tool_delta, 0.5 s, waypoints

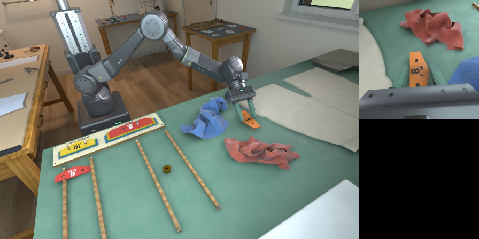R 240 493 624, 20 65 -73, -96 0 -26, 48. Base. Camera 1302, -5 61 79, 100 8 0

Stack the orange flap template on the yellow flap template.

R553569445482500515492 B500500500
